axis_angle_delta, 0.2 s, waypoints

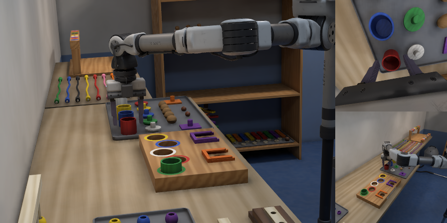R 809 -22 44, 1 1 -100, -100 0 -1, 66. Base. Camera 920 1574 481, -14 -96 -25, -99 15 -5

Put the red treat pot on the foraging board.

rotation: -0.81 0.50 0.31 0.2; gripper: 3.7
base: 0.0 0.0 0.0
